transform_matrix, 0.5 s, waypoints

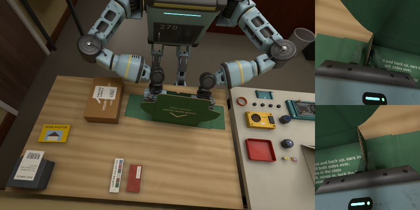R 506 -105 18, 49 -2 -87, -6 -100 -1, 2. L 544 128 33, 60 -4 -80, -7 -100 0, 30. Base. Camera 893 -110 805, -48 3 -88, -4 100 5
right matrix: 0.869 -0.059 0.491 0.506 -0.055 -0.998 -0.023 -0.105 0.491 -0.007 -0.871 0.018; gripper: 0.002
left matrix: 0.798 -0.070 0.599 0.544 -0.057 -0.998 -0.042 0.128 0.600 -0.001 -0.800 0.033; gripper: 0.030
base: 0.000 0.000 0.000

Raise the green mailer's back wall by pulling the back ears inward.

right matrix: 0.869 -0.057 0.491 0.506 -0.056 -0.998 -0.018 -0.105 0.492 -0.012 -0.871 0.013; gripper: 0.000
left matrix: 0.798 -0.070 0.599 0.522 -0.056 -0.998 -0.042 0.130 0.600 -0.001 -0.800 0.076
